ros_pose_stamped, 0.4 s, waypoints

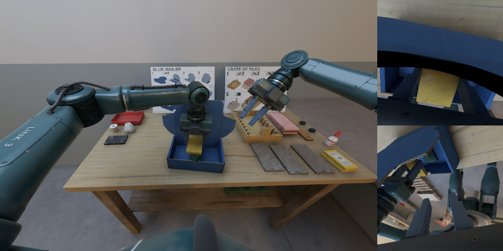R 487 -155 216, -38 55 -74, -23 -83 -50, 30. L 480 19 93, -1 0 -100, -4 -100 0, 57. Base. Head 6 37. Camera 116 8 455, 79 8 -60, 10 -99 0
right_pose: {position: {x: 0.4872, y: -0.1551, z: 0.2162}, orientation: {x: -0.932, y: 0.057, z: 0.219, w: 0.284}}
right_gripper: {position: 0.0300}
left_pose: {position: {x: 0.4796, y: 0.0186, z: 0.0932}, orientation: {x: 1.000, y: -0.020, z: -0.004, w: 0.001}}
left_gripper: {position: 0.0574}
base: {forward: 0.0000, left: 0.0000, turn_left: 0.000}
head: {pan: 0.100, tilt: 0.648}

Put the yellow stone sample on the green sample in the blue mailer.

right_pose: {position: {x: 0.4870, y: -0.1547, z: 0.2169}, orientation: {x: -0.932, y: 0.057, z: 0.219, w: 0.284}}
left_pose: {position: {x: 0.4812, y: 0.0136, z: 0.0876}, orientation: {x: 1.000, y: -0.006, z: 0.000, w: 0.003}}
left_gripper: {position: 0.0458}
base: {forward: 0.0000, left: -0.0001, turn_left: 0.000}
